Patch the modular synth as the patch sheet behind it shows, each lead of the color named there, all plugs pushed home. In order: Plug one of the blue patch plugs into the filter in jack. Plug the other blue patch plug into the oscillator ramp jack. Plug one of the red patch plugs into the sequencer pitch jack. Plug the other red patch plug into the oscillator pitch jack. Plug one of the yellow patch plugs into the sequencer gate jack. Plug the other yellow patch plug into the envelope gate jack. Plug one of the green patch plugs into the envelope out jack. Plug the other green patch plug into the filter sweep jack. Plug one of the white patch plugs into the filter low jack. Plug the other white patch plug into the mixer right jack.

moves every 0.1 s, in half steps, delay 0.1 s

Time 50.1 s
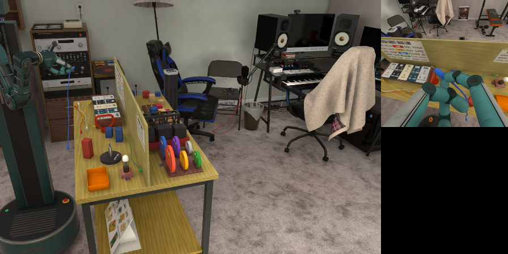C527 R345627666572553545518548414015t500529606i507504649m492505649e278662640

R514570580480478499500
R511564583479474495500
R509560584478472493500
R508560580479470489500
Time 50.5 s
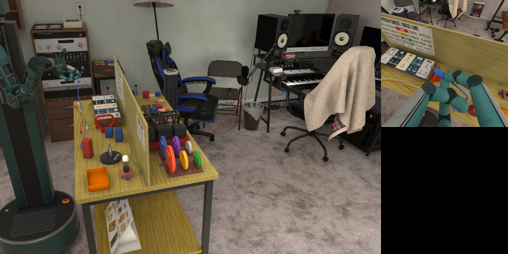C527 R347641683565558548534535412015t500529606i507504649m492505649e274664650

R507564578478470487500
R507570576478470487500
R508570576480470486500
R511572577480470486500
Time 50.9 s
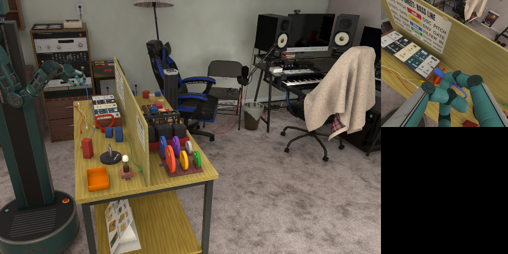C527 R349655700560560552554517418015t500529606i507504649m492505649e273665656

R514574578480470486500
R516574577480470486500
R515570576480470486500
R513568576478470487500
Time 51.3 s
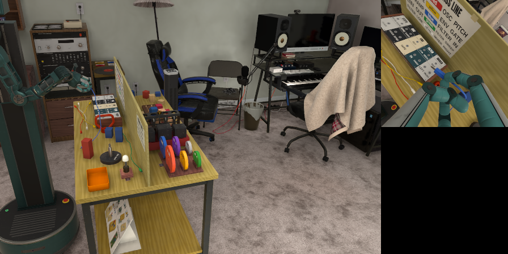C527 R352670716555562556571500430015t500529606i507504649m492505649e274664660

R511568577479470489500
R510566575479470489500
R510562573479468489500
R505562573479468489500
